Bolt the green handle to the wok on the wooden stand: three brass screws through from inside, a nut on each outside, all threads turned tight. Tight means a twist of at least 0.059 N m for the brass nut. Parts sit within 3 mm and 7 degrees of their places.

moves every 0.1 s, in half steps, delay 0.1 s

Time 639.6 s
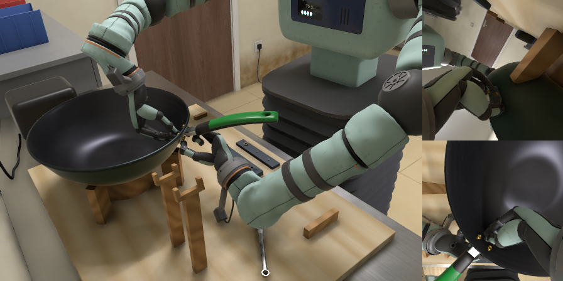C534 R475597405586546479454588508000t511538603i518544605m504544605e460555487 L479599404409466525470512405006t515474590i515447592m505464561e567565365

Lm500500501
Lm500500501
L503496500
hold
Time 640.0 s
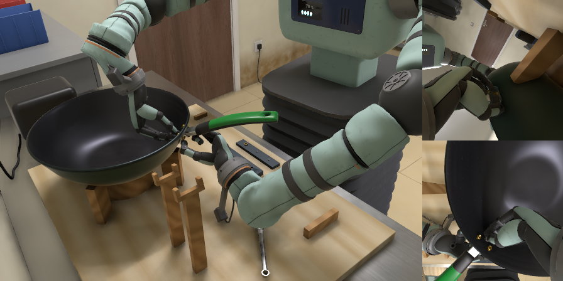C534 R475597405586546479454588508000t511538603i518544605m504544605e460555487 L479599404409466524470512405006t515474590i515447592m505464562e567565365

hold
hold
hold
Lt499497500i500504500
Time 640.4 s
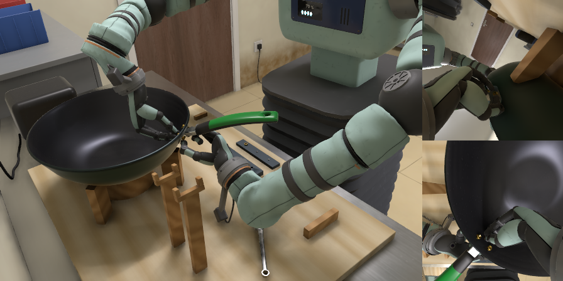C534 R475597405586546479454588508000t511538603i518544605m504544605e460555487 L479599404409466524470512405006t515474590i515447592m505464562e567565365

L503498502t499496500i500505500
Lt500496500i501505500
L504496501t500497500i501506500
Lt500502500i500506500
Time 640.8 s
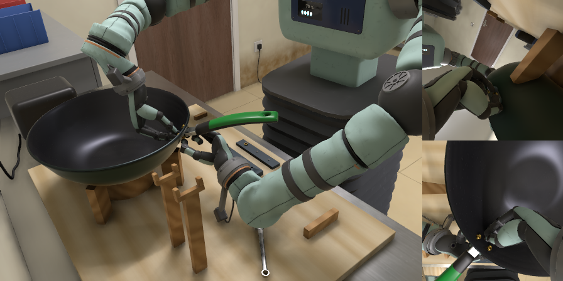C534 R475597405586546479454588508000t511538603i518544605m504544605e460555487 L479599405409466524470512405001t514471590i515451592m505464562e567565365

L503496502495496504500t500503500i500503500
L503496502471482515500t501498498i501503497
L502498501445470526500t501492496i501505495m500500498
L503498500431464531500t501490495i502508494m500500497e507454480
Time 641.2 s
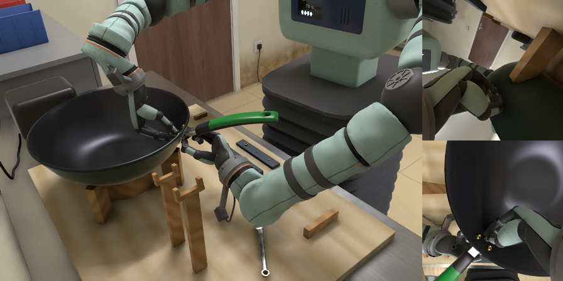C534 R475597405586546479454588508000t511538603i518544605m504544605e460555487 L480599405409464522476501403001t515472590i516454592m505464562e568563363

L503500500427464532500t501491496
L502500501426468531500m500500497
L502498501431472528500m500500497
L503496502457484517500i499508495
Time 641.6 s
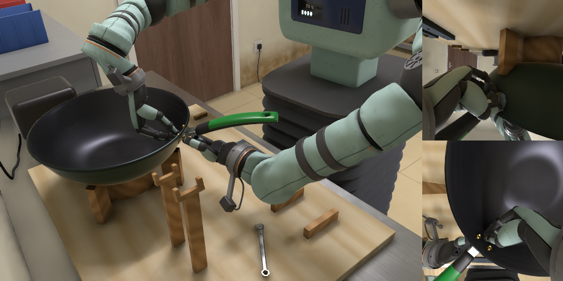C534 R475597405586546479454588508000t511538603i518544605m504544605e460555487 L479599405414454521507448415000t515470589i519455591m505464559e571555359

Lt500492497m500500497
L502494501496498502500
Lt499491496i498508495m500500498
Lm500500498
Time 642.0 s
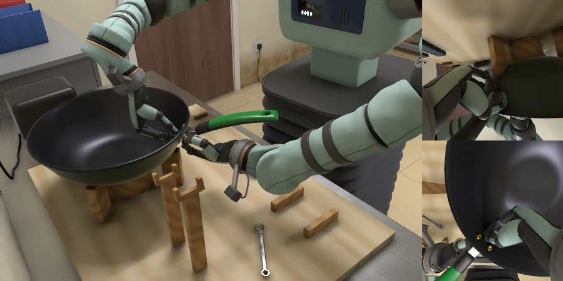C534 R475597405586546479454588508000t511538603i518543605m504544605e460555487 L480600405415452523517434427000t517470590i520455591m505463556e573554358

Lt499493497
Lt500498499i499502499m500500501
L503492500t500501500i501500500
Lt500502500i501499500
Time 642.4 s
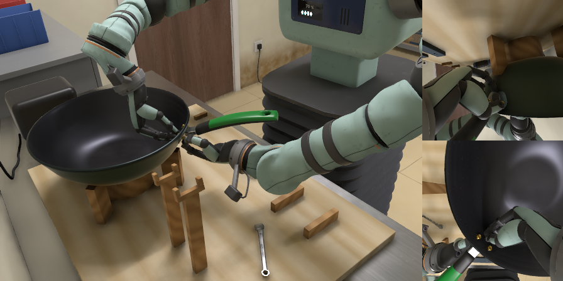C534 R475597405586546479454588508000t511538603i518543605m504544605e460555487 L480600405415452523518434427000t517470590i519455592m505463554e573555358

L503494500506502499500t500503500i501498499
L503494500531514489500t499504501i500497500
L502494501559524475500t498506501i499494500m500500502
L503496500571532469500t498505501i499494501m500500503
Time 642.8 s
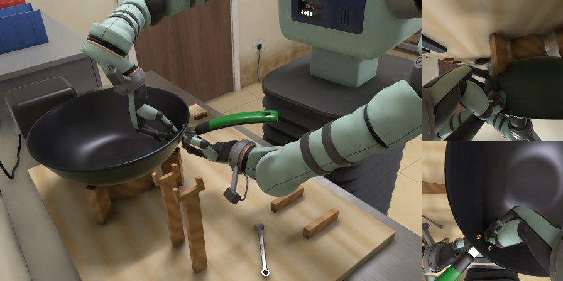C534 R475597405586547479454588508000t511538603i518543605m504544605e460555487 L480599405415452522512442420001t517472589i520452591m505463555e572555358

L503496500573534468500i498496500
L503496500571536466500t499500500i498499500m500500503
L504498498566536470500t499498500i497500500m500500503
L504498498539522482500m500500503
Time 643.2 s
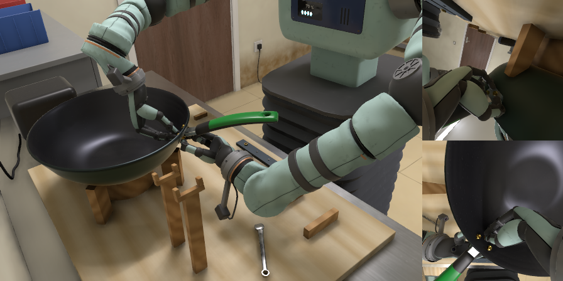C534 R475597405586547479454588508000t511538603i518543605m504544605e460555487 L479599404409464522477499403008t515476590i518447592m505464559e567564364

L504496501512508494500
L504496501i499500500m500500502
Li499500500
Lt500499500i499503500
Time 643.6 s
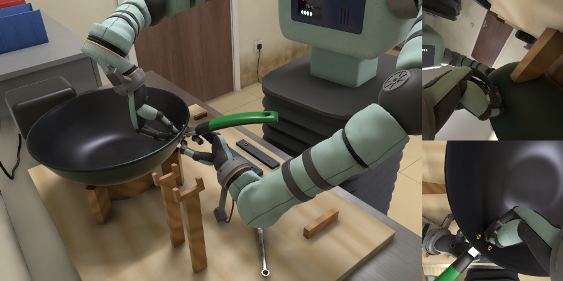C534 R475597405586547479454588508000t511538603i518543605m504544605e460555487 L479599404409466525470512405006t515474590i516447592m505464562e567565365

L503496502t500496500i500505500
Li500505500
Li500505500
Lt500497500i500505500
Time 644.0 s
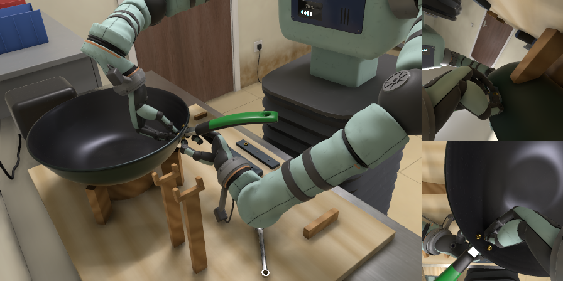C534 R475597405586546479454588508000t511538603i518543605m504544605e460555487 L479599405409466524470512405002t515471590i516451592m505464562e567565365

Lt500502500i501505499
L503496502496496502500t500500499i500502498
L503496502472482514500t500496497i501505496m500500498
L502498501445470526500t501492496i501506496m500500497
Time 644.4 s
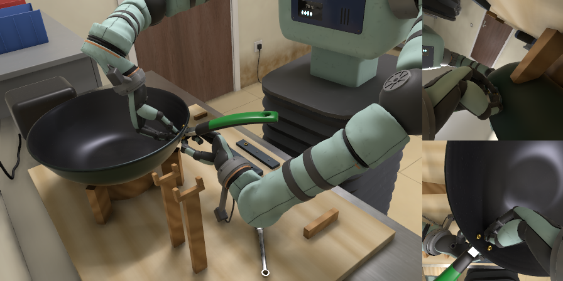C534 R475597405586546479454588508000t511538603i518543605m504544605e460555487 L479599405409466523473507404000t515472590i516455591m505464562e568563363

L502498501431466531500t501494498i501504498
L503498500427464532500t501494497m500500497e511462483
L503498500426466534500t501493497i501505497m500500497
L502498501430472529500t500492496i501508496
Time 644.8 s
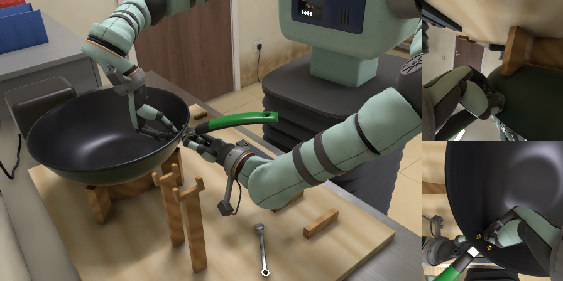C534 R475597405586546479454588508000t511538603i518543605m504544605e460555487 L479599405412457519499461408000t515471590i516454591m505464559e570556360

L503498502457484517500t500491496m500500497
L503496502i502509495
hold
L502494501499500502500i502510494m500500498
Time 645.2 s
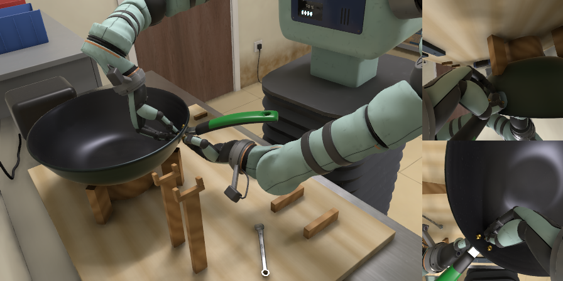C534 R475597405586546479454588508000t511538603i518543605m504544605e460555487 L480600405416452523517434427000t517470590i516454592m505464556e573555358

hold
hold
Lt499493497i501508496
L501492498t499498499i500503499
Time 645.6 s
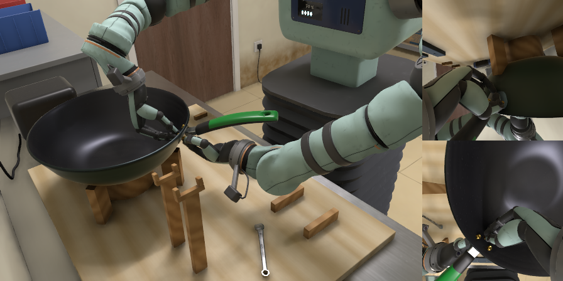C534 R475597405586546479454588508000t511538603i518543605m504544605e460555487 L480600405416451523518434427000t517470590i516454592m505463554e573555358

Lt500501500i500499500m500500501
L502492501504502498500t500502500
L502492501530512487500t500503500i500498500
L502494501559524475500t499504501i499497500
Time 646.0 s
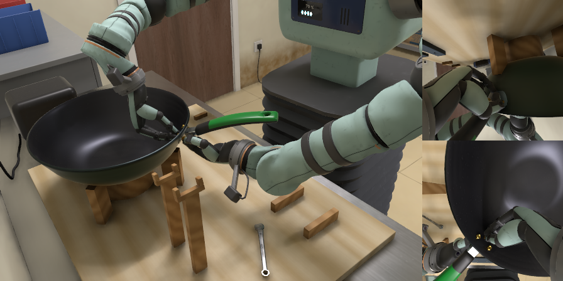C534 R475597405586547479454588508000t511538603i518543605m504544605e460555487 L480599405415452523515438423000t518470589i516453592m505464555e572555358

L503496500572532469500t499506501i499496500
L503496500572534469500t499503500i499496500
L503496500570536468500t499500500i499496500m500500501
L504496498564536469500m500500502
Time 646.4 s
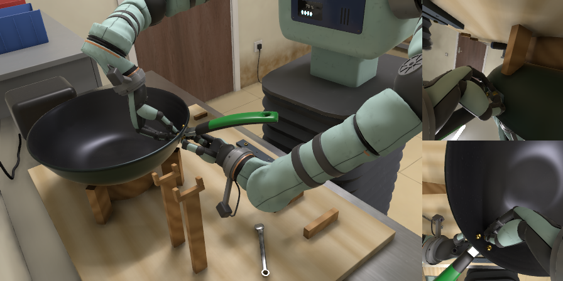C534 R475597405586547479454588508000t511538603i518543605m504544605e460555487 L479599404411459520488478403006t517475590i516449592m505463555e569559361

L504496501540522480500t499499500m500500503
L504498501515508494500m500500504
Lt499500500i500501499m500500504
Lm500500504
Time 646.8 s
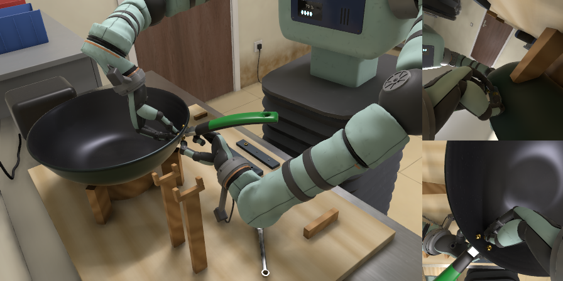C534 R475597405586547479454588508000t511538603i518543605m504544605e460555487 L479599404409466524470512405007t516474590i515447592m505464558e567565365

Li500501500
Lt499500500
hold
hold
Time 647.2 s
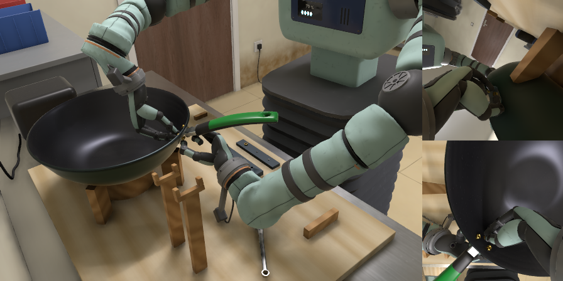C534 R475597405586547479454588508000t511538603i518543605m504544605e460555487 L479599404409466524470512405006t515474590i515447592m505464562e567565365

Lm500500501
hold
hold
hold
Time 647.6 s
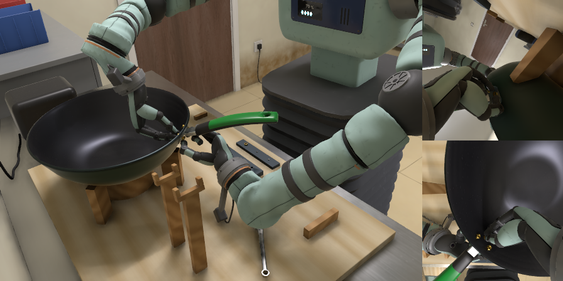C534 R475597405586547479454588508000t511538603i518543605m504544605e460555487 L479599404409466524470512405006t515474590i515447592m505464562e567565365

hold
L504496501i500502499
L505496504t500496500i501505500
hold
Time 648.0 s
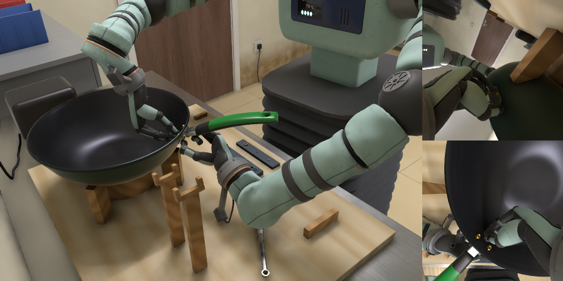C534 R475597405586546479454588508000t511538603i518543605m504544605e460555487 L479599404409466524470512405006t515474590i515448592m505464562e567565365

Lt500496500i501505500
Lt500502500i500505500
L504498501496498502500i500505500
L503498502470482513500t500500499i500501499
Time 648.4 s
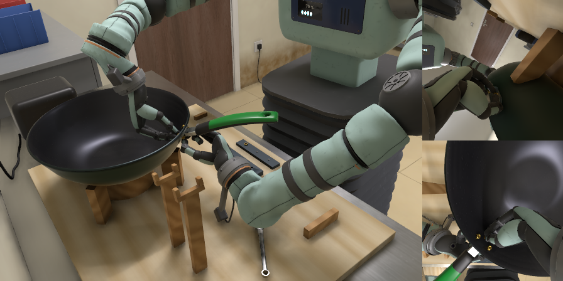C534 R475597405586547479454588508000t511538603i518543605m504544605e460555487 L480599405409466524470512405000t515471591i516453592m505464562e567565365

L502498501444468527500t501496498i501503497m500500498
L503498500432464533500
L503498500427466532500t500495499m500500497e511462483
L502498501426468531500i501504498
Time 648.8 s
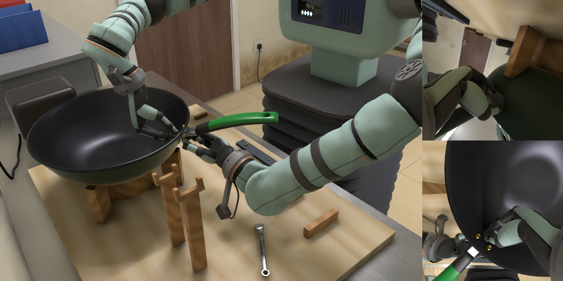C534 R475597405586547479454588508000t511538603i518543605m504544605e460555487 L480599405412457519495468405000t515472590i516454591m505464561e570557360

L502498501431470528500t500495499i501505498m500500498
L502496501457482517500t500494498i501506497m500500498
Li501507496m500500497
L502494501496500502500t498493497i501508496
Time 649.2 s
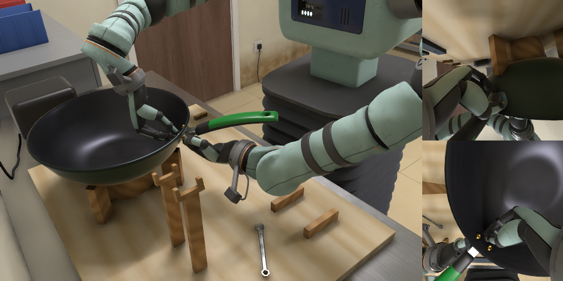C534 R475597405586547479454588508000t511538603i518543605m504544605e460555487 L480600405415452523517435426000t517471590i516454592m505464559e573555358

Lm500500498
Lt498494497i500507496
Lt500498499i500502499m500500501
L502492501t500501500i500499500
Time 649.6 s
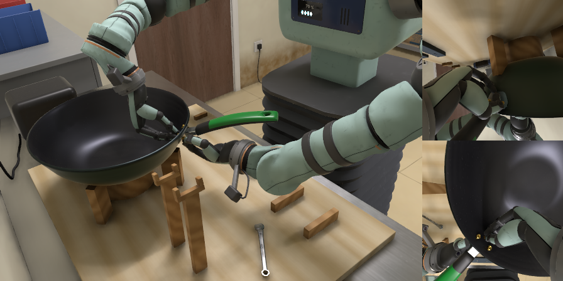C534 R475597405586546479454588508000t511538603i518543605m504544605e460555487 L480600405416452523517434427000t517470590i517454592m505464556e573555358

Lt500502500i500498500
L502492501506502499500t500503500i500498500
L502494501533512487500t500504500i500497500
L503494500559524475500t499506501i500497500
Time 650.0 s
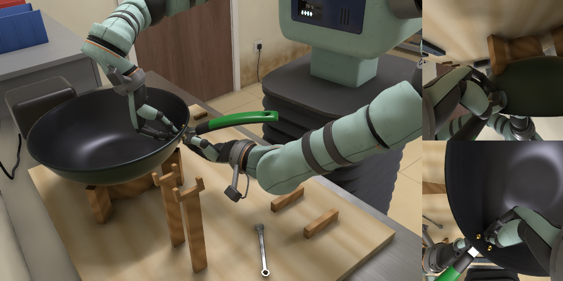C534 R475597405586547479454588508000t511538603i518543605m504544605e460555487 L480599405415452522515438423001t518471589i516452592m505464557e572555358

L503494500570532471500t499505501i500497500
L503498500571536469500t500501500
L504498498571536466500t499498500i499497500m500500501
L504496498564536469500i499498500m500500503
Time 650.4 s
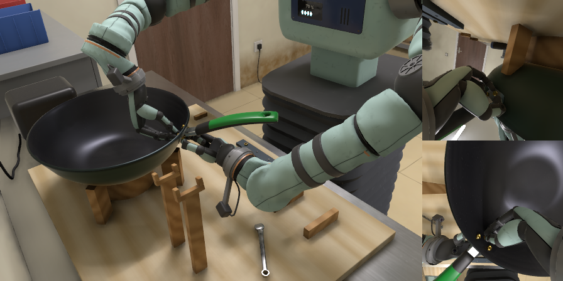C534 R475597405586547479454588508000t511538603i518543605m504544605e460555487 L479599404411459520488478403007t517476590i516449592m505464557e569559361

L504496498540522480500t498499500m500500504
L504498501515508494500i499500500
Lm500500502
hold
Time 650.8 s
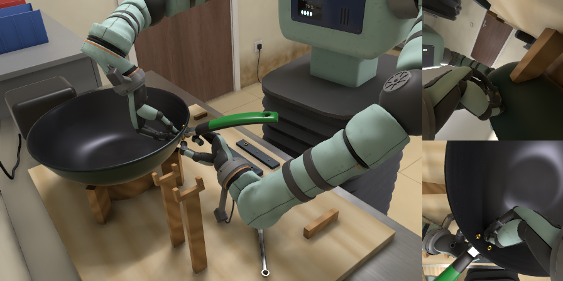C534 R475597405586546479454588508000t511538603i518543605m504544605e460555487 L479599404409466524470512405006t516474590i515447592m505464561e567565365

Lm500500501
hold
hold
hold
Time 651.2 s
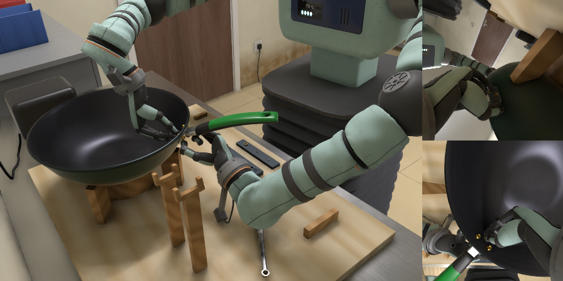C534 R475597405586547479454588508000t511538603i518543605m504544605e460555487 L479599404409466524470512405006t515474590i515447592m505464562e567566365

hold
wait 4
L504496501t500496500i501505500
L503496502
L503496502i501505500
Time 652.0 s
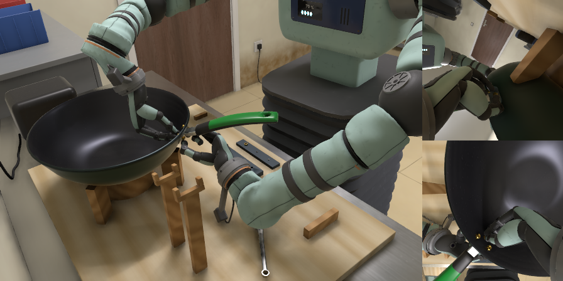C534 R475597405586546479454588508000t511538603i518543605m504544605e460555487 L479599404409466524470512405003t515472590i515449592m505464562e567565365

Lt499500501i500505500
Lt499502500i500505499
L504496501496496502500
L503496502469482514500t500497498i500503498m500500499
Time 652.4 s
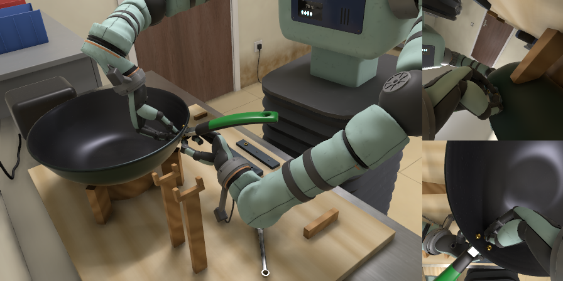C534 R475597405586546479454588508000t511538603i518543605m504544605e460555487 L479599405409466524471512405000t515472591i516455592m505464562e567565365

L502498501444468527500i501502498m500500498
L502498501433464532500t501495498i501503498e507456480
L502498501428466531500m500500498
L502498501426468531500t500496499m500500498
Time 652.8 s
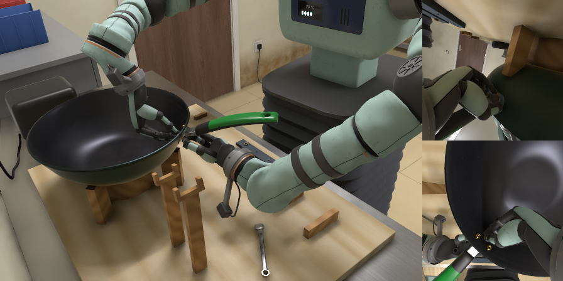C534 R475597405586547479454588508000t511538603i518543605m504544605e460555487 L479599405412458519495468405000t515472590i516455591m506464560e569558361

L503498500430472529500t500495499i500504498
L504496501457484517500i500505498m500500498
L503494502485494506500t499495498i501506497m500500498
Lt498494497i501507496m500500498
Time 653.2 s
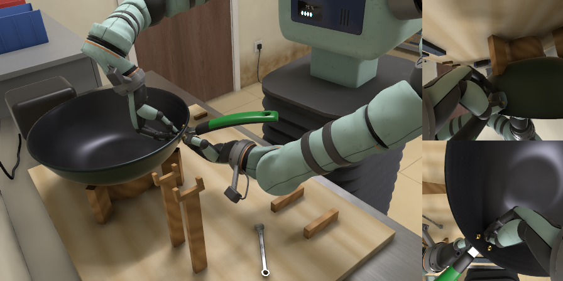C534 R475597405586546479454588508000t511538603i518543605m504544605e460556487 L480600405415452523517434427000t517471590i516454592m506464558e573555358

L502494504499500502500t498493497i502508495m500500498
Li502509495
L502494501t498492496m500499498
hold
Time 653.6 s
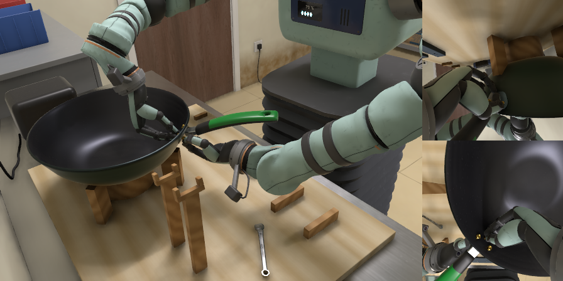C534 R475597405586547479454588508000t510538603i518543605m504544605e460556487 L480600405416452523518434427000t517470590i518455592m506464556e573555358

Lt499493497i499508495
Lt499498499i499503499m500501500
L501492498t500501500i500499500m500501501
Lt500502500i500498500
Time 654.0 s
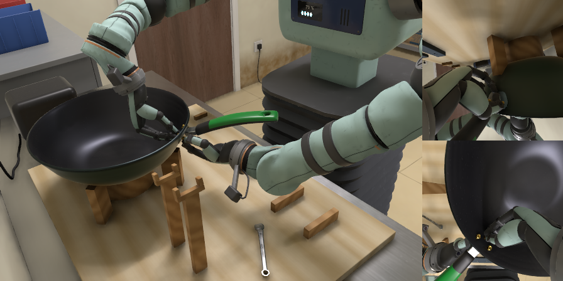C534 R475597405586546479454588508000t511538603i518543605m504544605e460556487 L480600405416452523518434427000t517470590i518455592m506463555e573555358

L502492501504502498500t500503500i500498500
L502492501533512487500t499504501i500497500
L502494501559524475500t499506501i500495500m500500501
L503496500570532471500t499506501i500495500
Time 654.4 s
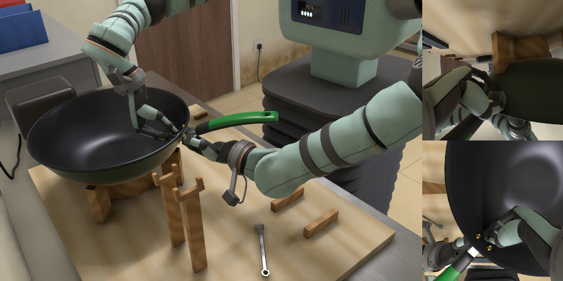C534 R475597405586547479454588508000t511538603i518543605m504544605e460555487 L479599404414453520509447416002t517472590i518451592m506464556e572555358

L504496501572534469500i500496500m500500501
L503496500571536466500t498500500i498498500m500500503
L504498498564536469500t498497500m500500504
L506498499539524482500i498500500m500500504
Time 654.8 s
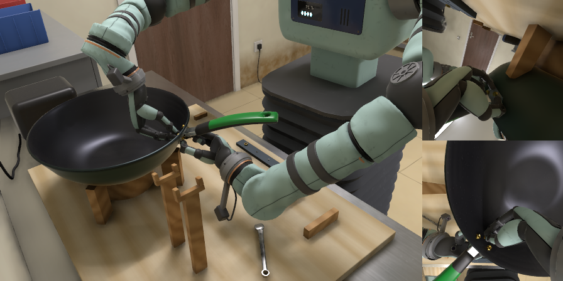C534 R475597405586547479454588508000t511538603i518543605m504544605e460556487 L479599404409464522477499403009t516476591i518447592m506464558e568561362

L504498501515508494500i498500500m500500503
hold
L504496501
hold
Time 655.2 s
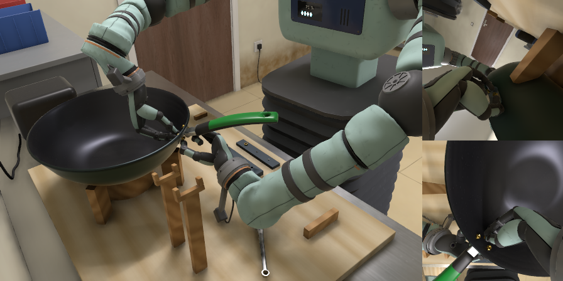C534 R475597405586547479454588508000t511538603i518543605m504544605e460556487 L479599404409466524470512405006t515474591i515447592m506464562e567565364

hold
hold
hold
hold
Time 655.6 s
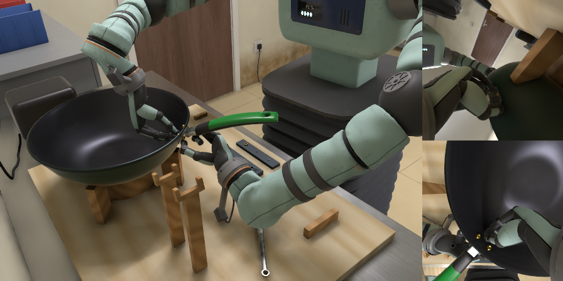C534 R475597405586547479454588508000t511538603i518543605m504544605e460556487 L479599404409466524470512405006t515474591i515447592m506464562e567565364

Lm500500501
hold
hold
hold
Lt500498500i500503500
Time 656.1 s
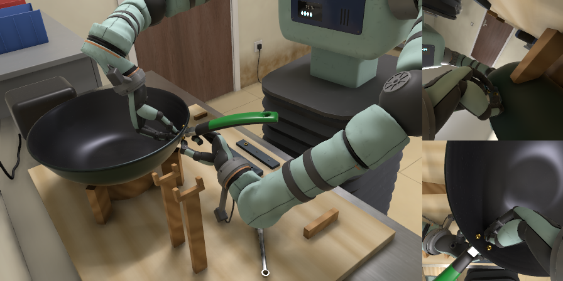C534 R475597405586547479454588508000t511538603i518543605m504544605e460556487 L479599404409466524470512405006t515474591i515447592m506464562e567565364

L503496502t500496500i500505500
Li500505500
Lt500497500i501505500
Lt500502500i501505500
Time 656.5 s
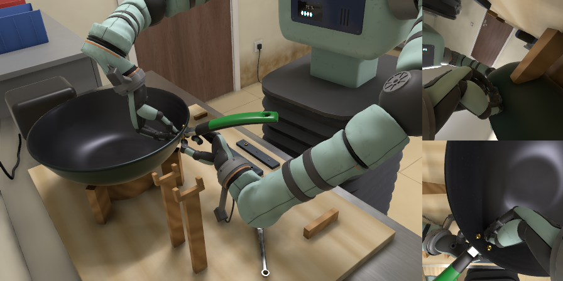C534 R475597405586547479454588508000t511538603i518543605m504544605e460556487 L479599405409466524470512405002t515471591i515451592m506464562e567565364

L504496501495498504500i501505500
L503496502471484515500t500499499i500502499
L502498501445468526500t500495498i500503497m500500498
L502498501431464531500t500495498
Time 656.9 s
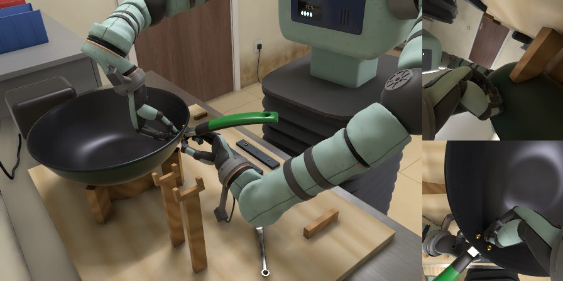C534 R475597405586546479454588508000t511538603i518543605m504544605e460556487 L479599405409464523475502403000t515473591i516455592m506464563e568563363

L502498501427464532500t500495498i501504498m500500497e511460483
L503498500426466531500
L502498501430472529500t500494498i501505498m500500498
L503496502455484519500i501506497m500500498
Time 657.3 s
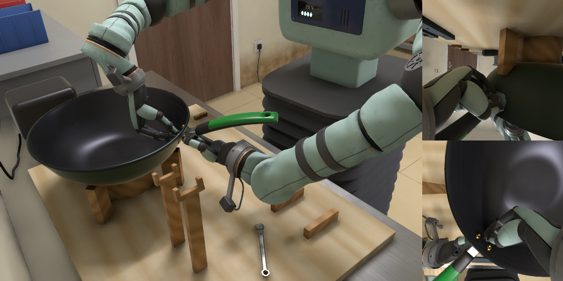C534 R475597405586546479454588508000t511538603i518543605m504544605e460556487 L479599405413454520507449415000t515471590i516455592m506464560e571555359

Lt499493497i501507496m500500497
hold
Lt498493497i501508495m500500498
Lt499494497i502507496
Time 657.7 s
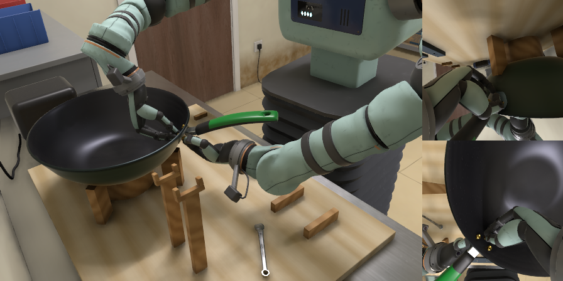C534 R475597405586546479454588508000t510538603i518543605m504544605e460556487 L480600405415452523517434427000t517470590i516454592m506464557e573555358

L502492501t500498499i501502499m500500501
L503492500t500501500i500499500
Lt500502500
L502492501504502498500t499503500i499498500
